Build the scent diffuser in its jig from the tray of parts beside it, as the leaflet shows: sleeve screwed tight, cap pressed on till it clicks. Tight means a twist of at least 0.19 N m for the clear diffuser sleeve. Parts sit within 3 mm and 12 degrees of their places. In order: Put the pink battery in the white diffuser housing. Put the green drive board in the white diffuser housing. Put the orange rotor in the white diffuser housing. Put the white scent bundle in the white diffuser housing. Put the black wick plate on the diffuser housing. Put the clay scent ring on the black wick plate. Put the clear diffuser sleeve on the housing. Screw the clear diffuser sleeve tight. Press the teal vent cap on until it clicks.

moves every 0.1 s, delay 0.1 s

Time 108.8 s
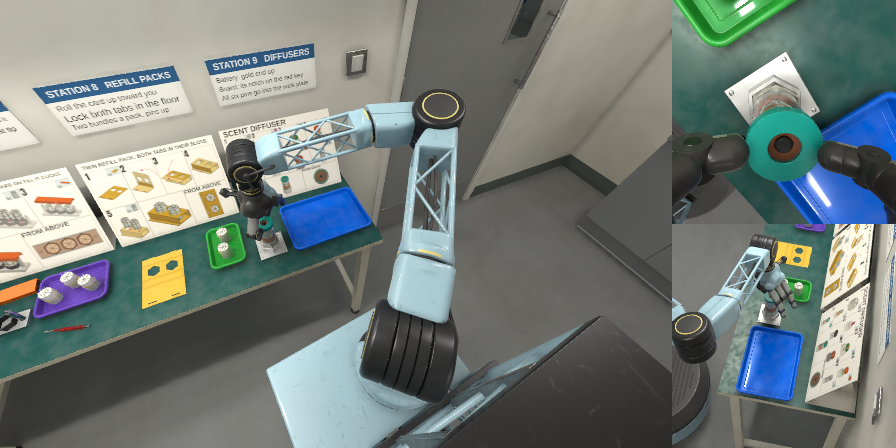C552 R441677390495599512520489597048t500463659i530595676m500534660r470595676e558594398

R500508500
R500508500
hold
R500504500
R500501500
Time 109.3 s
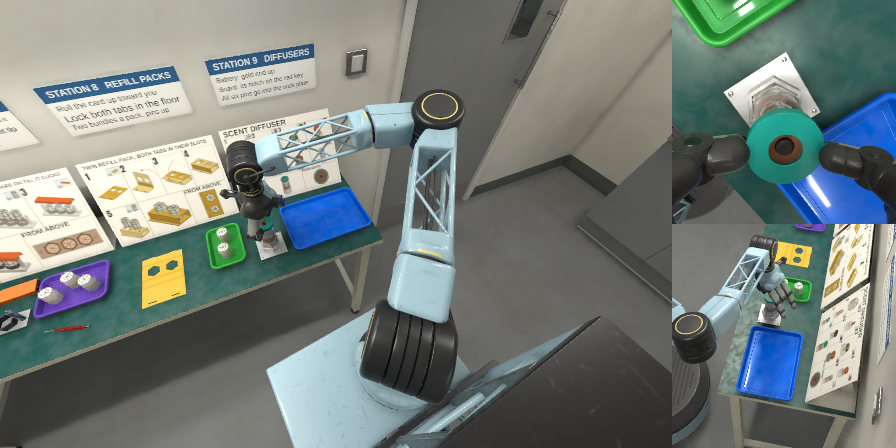C552 R441677390495599513520489597048t500464659i530594676m500535659r470595676e558594398

R500499500
R500498500
hold
hold
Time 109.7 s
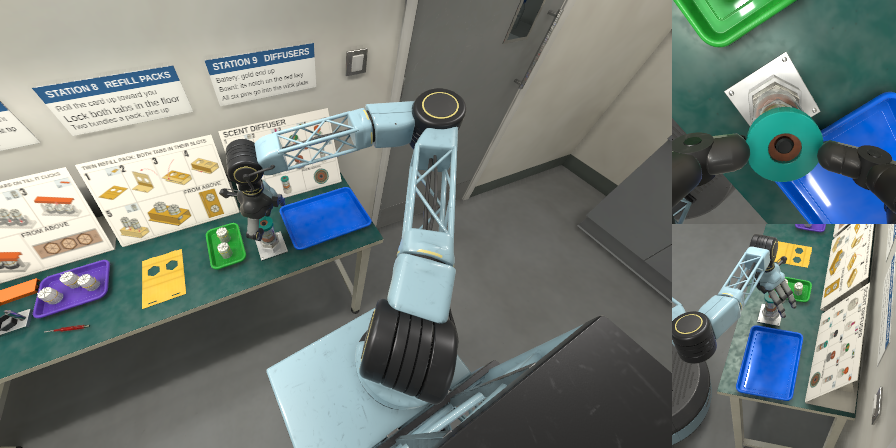C552 R441676390495599512520489597048t500463659i530594676m500534660r470595676e558593398

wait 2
Rt500504499m500492497
Rt500502500m500497499
Rt500500501m500500501
Rt500499501m500501501
Rt500499502m500501502
Rt500498503m500502503
Rt500496506m500504507
Rt500496506m500505508
Rm500503506
